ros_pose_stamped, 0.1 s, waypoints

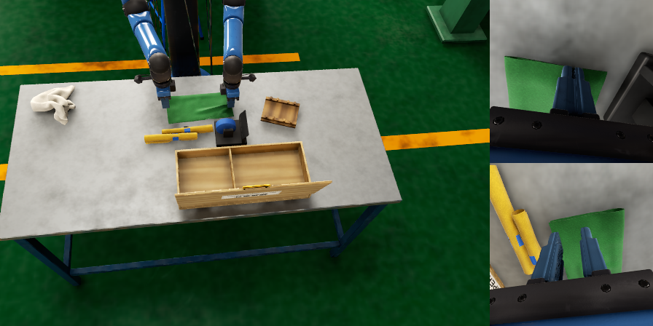R 507 -122 957, 0 0 -100, -100 0 0, 26. L 495 146 885, 6 0 -100, 100 0 6, 2. Base. Camera 1534 -88 2312, -46 15 -88, 18 98 8
right_pose: {position: {x: 0.5071, y: -0.1223, z: 0.9567}, orientation: {x: 0.707, y: -0.707, z: -0.001, w: 0.000}}
right_gripper: {position: 0.0257}
left_pose: {position: {x: 0.4954, y: 0.1459, z: 0.8849}, orientation: {x: 0.707, y: 0.707, z: 0.019, w: 0.021}}
left_gripper: {position: 0.0022}
base: {forward: 0.0000, left: 0.0000, turn_left: 0.000}

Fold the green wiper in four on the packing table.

right_pose: {position: {x: 0.5072, y: -0.1228, z: 0.9574}, orientation: {x: 0.707, y: -0.707, z: -0.005, w: 0.003}}
left_pose: {position: {x: 0.4896, y: 0.1462, z: 0.8992}, orientation: {x: 0.704, y: 0.704, z: 0.061, w: 0.067}}
left_gripper: {position: 0.0000}
base: {forward: 0.0000, left: -0.0005, turn_left: -0.001}
